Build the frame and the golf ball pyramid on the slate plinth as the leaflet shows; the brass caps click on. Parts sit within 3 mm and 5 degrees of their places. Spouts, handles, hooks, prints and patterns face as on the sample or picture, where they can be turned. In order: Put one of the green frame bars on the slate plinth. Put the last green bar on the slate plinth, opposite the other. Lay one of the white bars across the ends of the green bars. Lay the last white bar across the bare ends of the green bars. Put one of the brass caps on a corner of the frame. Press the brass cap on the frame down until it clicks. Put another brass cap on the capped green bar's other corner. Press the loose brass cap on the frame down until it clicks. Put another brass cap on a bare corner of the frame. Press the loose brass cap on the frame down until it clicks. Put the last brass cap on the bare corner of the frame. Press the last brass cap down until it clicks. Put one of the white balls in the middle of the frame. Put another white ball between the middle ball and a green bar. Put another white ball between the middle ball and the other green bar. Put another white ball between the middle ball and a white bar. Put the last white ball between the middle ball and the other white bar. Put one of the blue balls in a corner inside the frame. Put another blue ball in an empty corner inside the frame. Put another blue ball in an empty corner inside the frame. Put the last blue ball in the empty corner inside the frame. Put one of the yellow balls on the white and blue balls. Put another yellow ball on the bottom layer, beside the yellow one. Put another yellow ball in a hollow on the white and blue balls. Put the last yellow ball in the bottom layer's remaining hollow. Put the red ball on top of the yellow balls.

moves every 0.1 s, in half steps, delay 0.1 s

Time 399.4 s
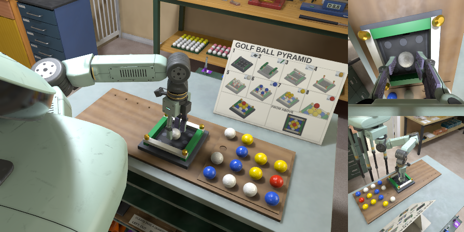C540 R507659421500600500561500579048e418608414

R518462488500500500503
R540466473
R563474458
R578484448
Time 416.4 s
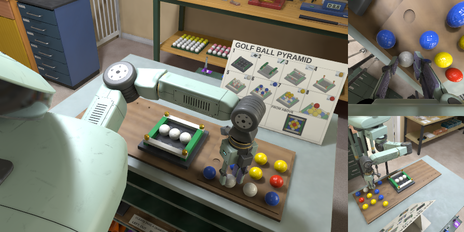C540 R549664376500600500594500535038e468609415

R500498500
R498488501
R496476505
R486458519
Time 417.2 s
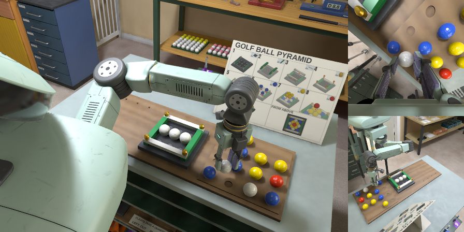C540 R544653384501600500594499533037e460606416

R441478585504508495500
R442482586502508496500
R442486586502506496500
R441492588504506495500e426526504
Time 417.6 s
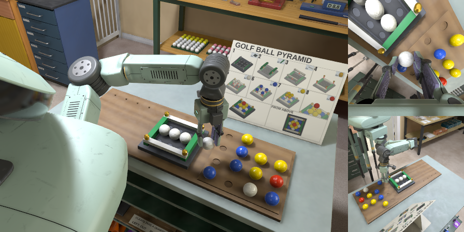C540 R531648402506600501596494528037e442608418

R441496588503506493500
R443504584501506494500
R443514581502506496500e434514491
R456530563e446502488
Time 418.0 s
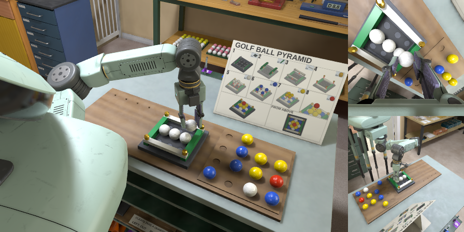C540 R518647420511599502597489524037e426614418

R473542539502502499500e466506492
R489546519
R496540505
R500530500
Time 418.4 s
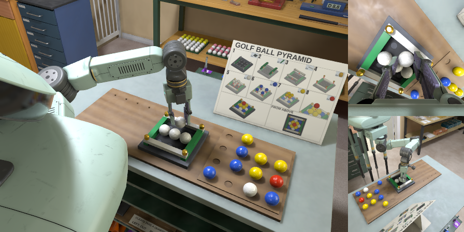C540 R512655430512599503597488521037e418616417

R500518500
R500508500
hold
hold
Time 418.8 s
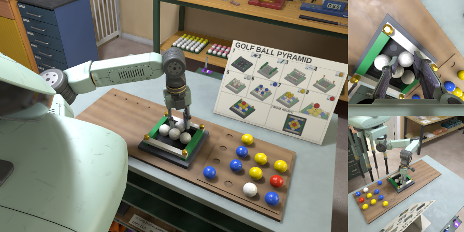C540 R512659430512599503597488521037e417618417

R502500499500500500510
R502500499500500500506
R500500500
hold
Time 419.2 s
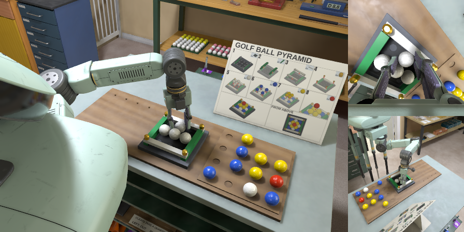C540 R512659430512599503597488521044e417618417

R500494500
R500482500
R501468497
R506456494
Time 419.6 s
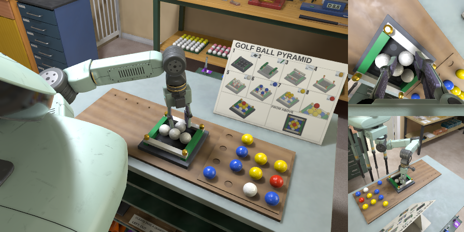C540 R512657430512599503597488521044e417617417

R519456478500500500507
R538466453498498501500
R557478434499496503500
R566486422499494506500
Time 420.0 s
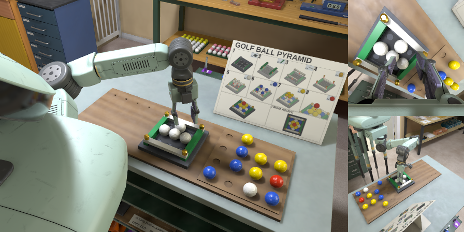C540 R517649423511599502597488523051e422612417

R568494419499494506500e579474503
R571498415499494506500e583480502
R570502417498494504500
R569504416498496504500
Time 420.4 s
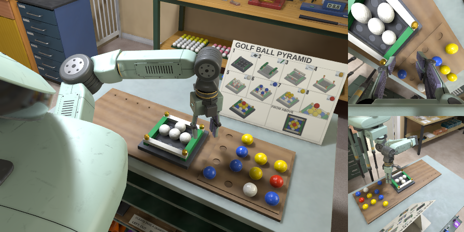C540 R532647405507600503596493527051e438606417

R569504416498496504500
R570506417498494504500
R568508419498494504500e597508484
R568512419497492507500e604526484
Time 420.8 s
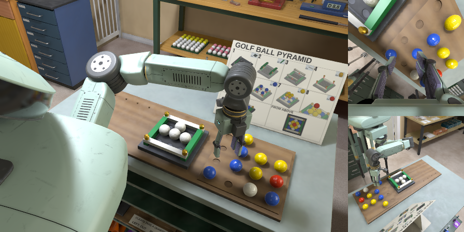C540 R548649387503600502595497531051e458601414

R567518420e597522476
R559524430498498501500
R544524447
R525524469
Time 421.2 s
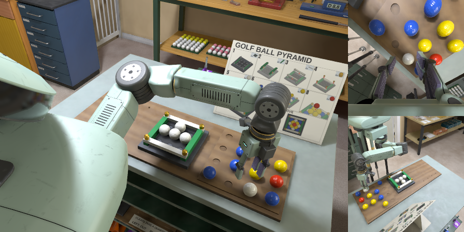C540 R561653371500600500594500534051e478605409

R511518488
R504510495
hold
hold
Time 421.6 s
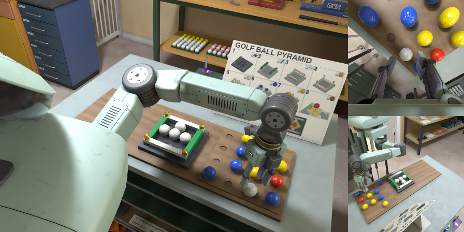C540 R563656368500600500594500534051e483606407

hold
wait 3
R501506502
R501516502
R498528501
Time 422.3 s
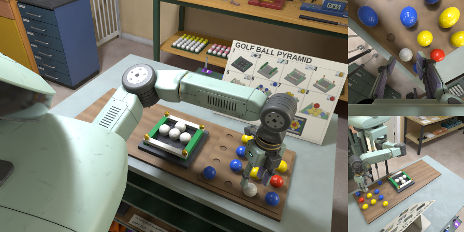C540 R563657368500600500594500534051e483606408

R498534501
R500528500500498500500
R500520500
R500510500
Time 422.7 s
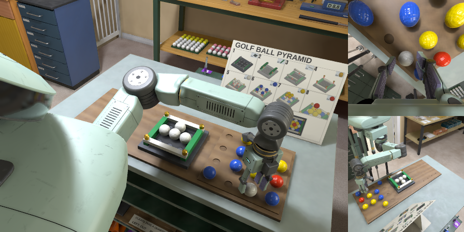C540 R563663368500600500594500535051e483609409

hold
hold
R500500500500500500460
R500500500500500500460
R500500500500500500460
